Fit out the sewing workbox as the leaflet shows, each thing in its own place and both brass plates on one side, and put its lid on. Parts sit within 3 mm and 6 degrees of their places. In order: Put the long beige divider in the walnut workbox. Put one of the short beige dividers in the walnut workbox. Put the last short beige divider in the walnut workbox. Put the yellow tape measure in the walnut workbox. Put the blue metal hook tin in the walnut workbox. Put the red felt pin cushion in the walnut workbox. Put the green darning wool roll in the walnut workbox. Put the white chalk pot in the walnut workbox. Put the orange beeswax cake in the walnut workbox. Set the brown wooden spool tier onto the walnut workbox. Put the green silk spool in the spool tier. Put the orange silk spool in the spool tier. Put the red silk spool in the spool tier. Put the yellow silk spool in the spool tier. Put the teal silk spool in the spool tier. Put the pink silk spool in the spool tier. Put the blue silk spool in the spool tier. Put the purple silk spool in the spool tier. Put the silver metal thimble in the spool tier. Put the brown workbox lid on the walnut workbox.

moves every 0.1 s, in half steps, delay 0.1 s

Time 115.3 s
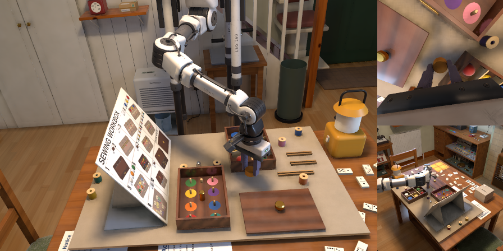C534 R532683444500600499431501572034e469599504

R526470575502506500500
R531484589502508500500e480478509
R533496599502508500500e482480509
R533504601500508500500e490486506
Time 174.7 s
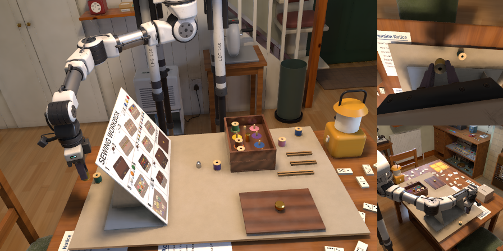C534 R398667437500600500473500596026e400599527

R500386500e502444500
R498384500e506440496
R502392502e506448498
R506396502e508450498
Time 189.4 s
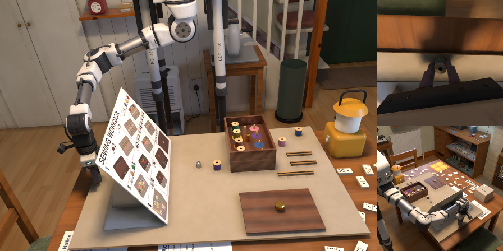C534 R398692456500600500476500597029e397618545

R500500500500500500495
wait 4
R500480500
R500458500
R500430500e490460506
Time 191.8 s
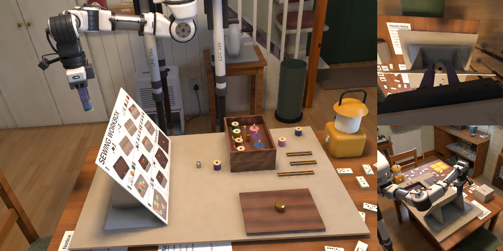C534 R412617457500600500473500596027e397576544

R612498506500486498500e509494474
R614500506500484498500e511492466
R614500506500484500500e515492458
R614500506500484500500e518490455
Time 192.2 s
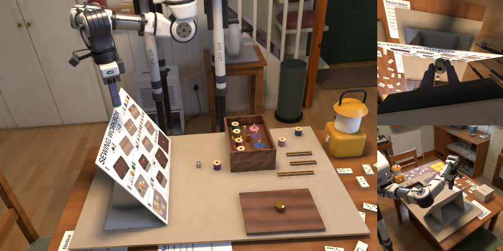C534 R435617458500600500464500593027e398574539

R612500506500486500500e522490449
R612500504500486498500e526488445
R614500504502484498500e532488439
R614500506502484498500e536488437
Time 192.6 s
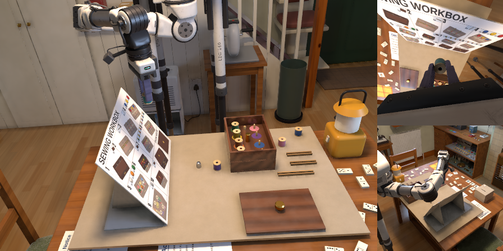C534 R458617459500600500454500589027e403571529

R614500506500484500500e540488435
R612500506500484500500e546488434
R612500506500484500500e550502428
R612500506500486498500
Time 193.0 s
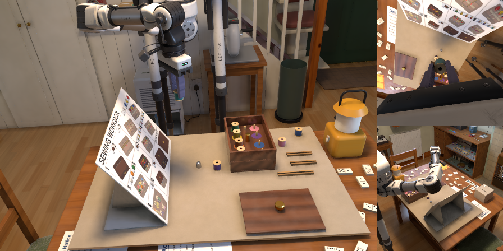C534 R482617460499600500444499583027e412569515

R614500504500486498500
R614500504500484500500e572492432
R614500506500484500500e578486439
R614500506500484498500e582488443
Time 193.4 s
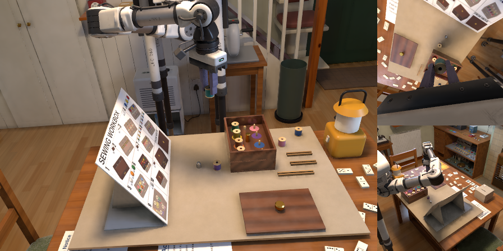C534 R506617461500600501435499576027e425569500

R612502506500486498500e586494445
R606506504498486500500e586498451
R598512503498486500500e581502459
R584526505500488498500e569510466
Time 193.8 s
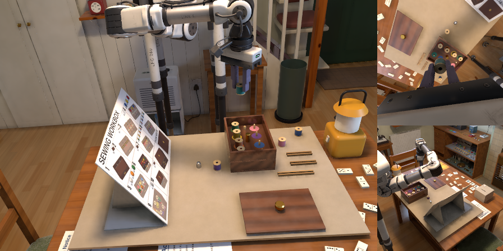C534 R529617462499600500428499569027e443567488

R566542504500488498500e555520472
R544562501500488500500e535530477
R528576501500488500500e521536481
R512592500500488498500e507546484
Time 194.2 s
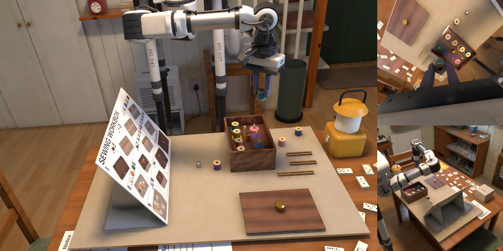C534 R543626463499600500422499562027e456571482

R504604500500486498500e498552488
R500610500500486500500e498556488
R500610500498488500500e500558490
R500602502498492500500e502552492
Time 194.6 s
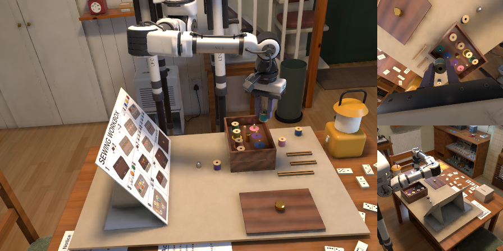C534 R545647463500600501416499554027e457581479

R500590502500494500500e504544492
R500564500
R500542500
R500520500
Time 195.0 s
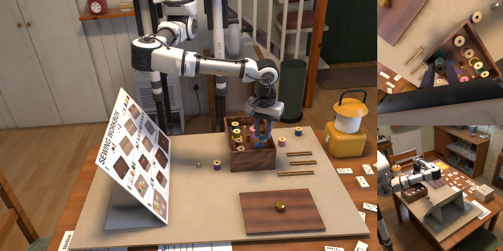C534 R545665463499600501414499550027e458591478

hold
hold
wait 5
R500502500
R500506500
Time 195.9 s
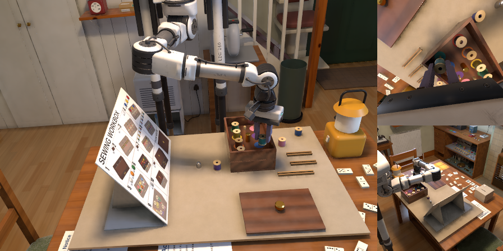C534 R545668463500600500414499550027e458592478

R500510500500500498500
R500512500
R500512500
R500512500
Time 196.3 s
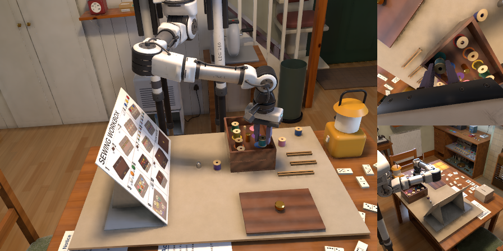C534 R545670463501600500414500550027e458593478

R500512500
R500512500
R500512500
R502512500
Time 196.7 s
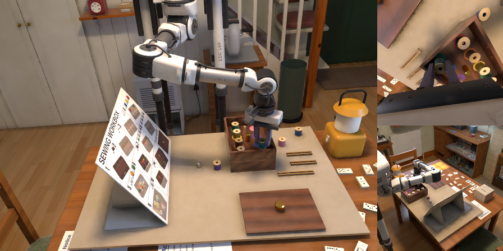C534 R545672463500600500414500550027e458595477

R502512500
R500512500
R500512500
R500512500e500500500
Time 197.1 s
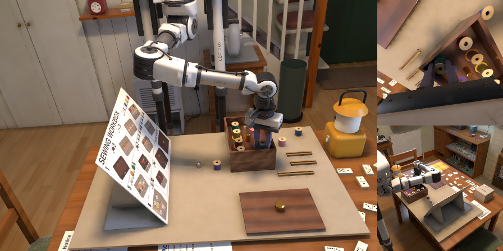C534 R545675463500600500414500550027e458596477

R500512500e500498500
R498512500
R500512500
R500512500
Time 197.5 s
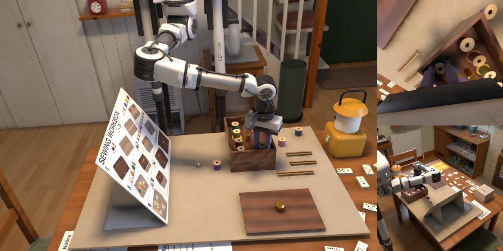C534 R545677463500600500414500550027e459597477

R500510500
R500508500
hold
hold
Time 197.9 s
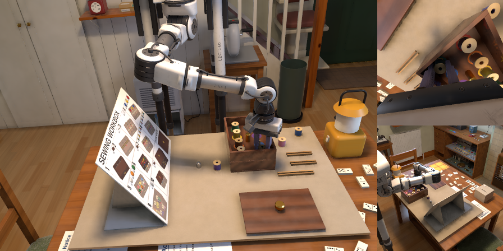C534 R545679463500600500414500550027e459598477

hold
R500500500500500500514
R500500500500500500507
hold
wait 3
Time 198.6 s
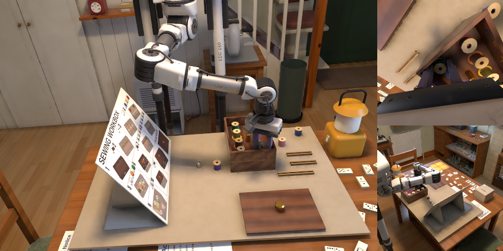C534 R545679463500600500414500550034e459598477

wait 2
R500484500
R500462500500500500510
R500434500e492464502
R502418502e492452504
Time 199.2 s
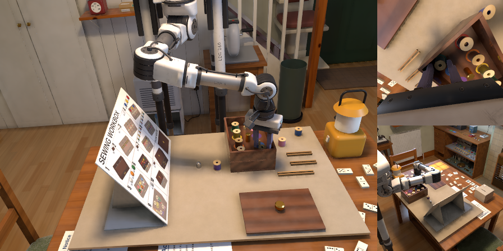C534 R545674463501600500414500550035e458597477

R512422512e502456500
R523438527e512470498
R543464543e534480491
R556486560e548490490
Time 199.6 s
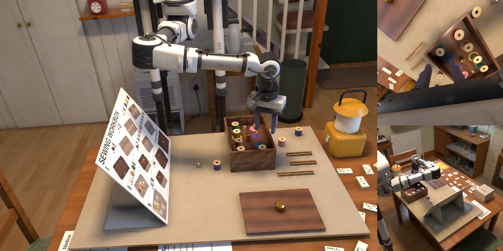C534 R548659466501600500414501550044e459588478

R568498572e564498486
R572502574e570502488
R564510568e568506490
R550524556
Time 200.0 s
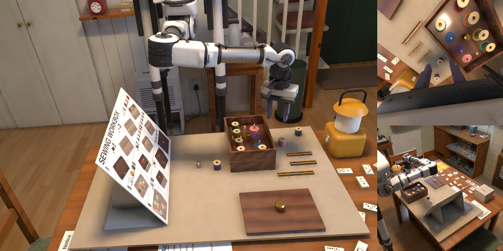C534 R562659481500600500414500550044e471587475

R531552535
R515576517
R506584506500500500500e518540497
R506578504
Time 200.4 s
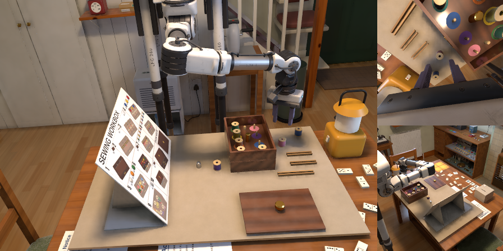C534 R568671487500600500414500550044e480593474

R504560504
R502540504
R500520500
R500506500
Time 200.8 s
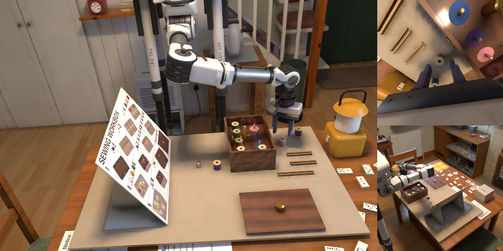C534 R569682488500600500414500550044e483600474

hold
hold
R502510498
R502522500
R504534500
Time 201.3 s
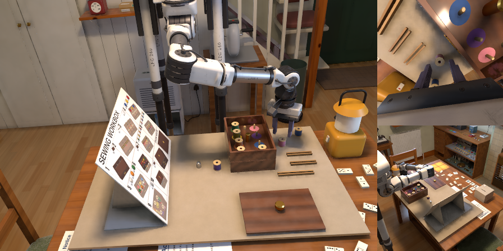C534 R569683488500600500414500550044e483601474

R502540500e508514500
R502534500e508512502
R500522500
R500510500
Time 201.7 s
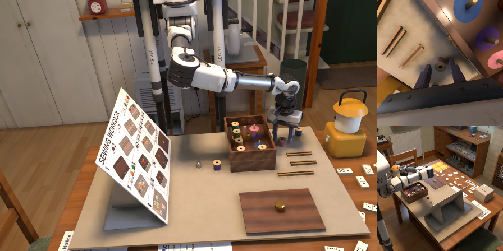C534 R569690488500600500414500550044e485604474

R500506502
hold
R500500500500500500495
R500500500
hold
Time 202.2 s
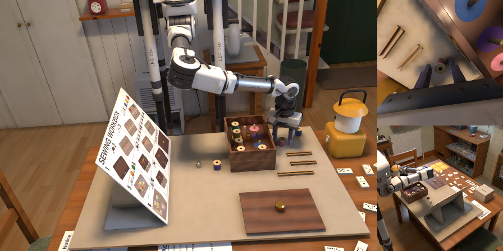C534 R569692488500600500414500550044e485605475

hold
R500500500500500500495
hold
R500500500500500500495
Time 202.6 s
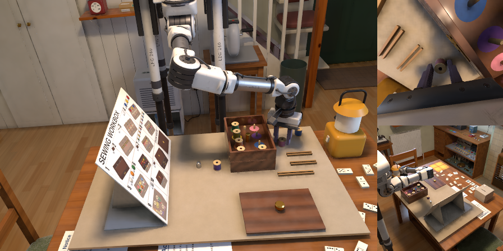C534 R569692488500600500414500551035e485605475

hold
R500500500500500500495
hold
R500500500500500500495
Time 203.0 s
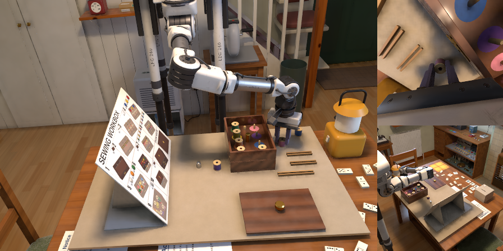C534 R569692488500600500414500551026e485605475

hold
hold
hold
R500484500
R500464500
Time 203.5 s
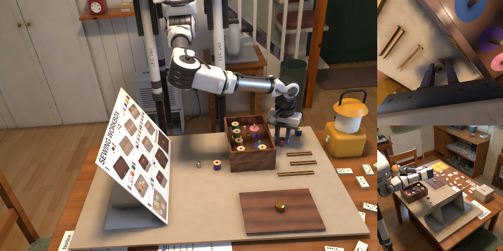C534 R569692488500600500414500551025e485605475

R496436502
R492418504e484450497
R486412508
R478416511
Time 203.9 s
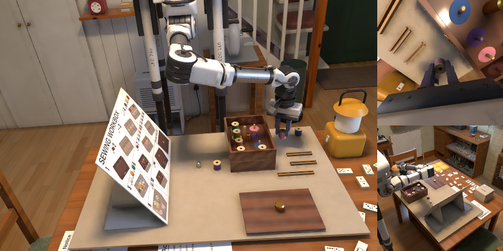C534 R569680488500600500414500551025e483599474

R467432517
R459450521
R447472528e452474504
R437488534e446478508
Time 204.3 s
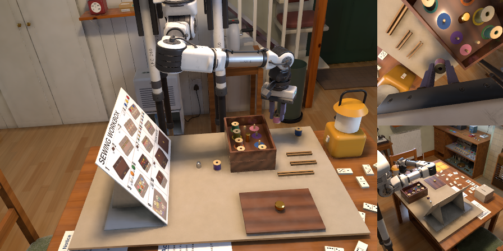C534 R562666492500600500414500551025e475591475

R433504538
R435512536
R451516526
R471516517
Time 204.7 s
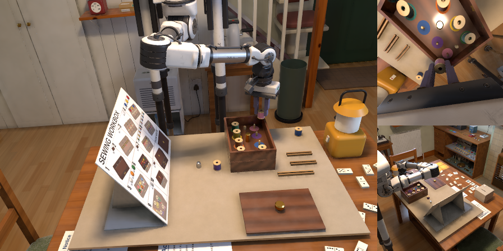C534 R549665499500600500414500551025e464588476

R488510508
hold
hold
hold
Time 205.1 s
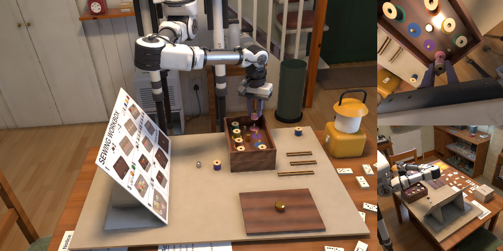C534 R545667501500600500414500551025e460589477

R502504500
R500508500
R500510500
R500512500
R500512500
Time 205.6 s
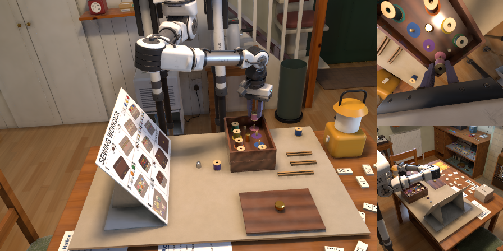C534 R545669501500600500414500551025e461590477

R500512498
R500512498
R498512500
R498512500
